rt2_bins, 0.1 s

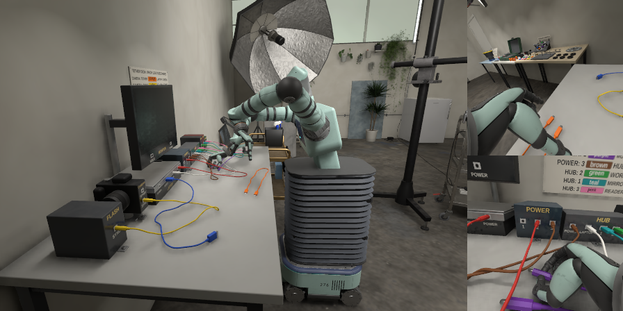R 614 159 -1, 22 61 -76, 94 -34 0, 1, tips 15 27 91, 16 44 92, 6 37 56. L 441 410 141, 29 40 -87, 82 -58 1, 61, tips 13 11 103, 13 -89 104, 5 -37 62. Base. Camera 373 1388 423, 10 -96 -27, -100 -9 -2

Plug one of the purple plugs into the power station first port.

0 128 126 130 128 128 128 255 128 128 128 128 128 128 128 128 128 128 128 128 128 128 128 63 128 128 128 128 128 128 128 128 128 128 128 128
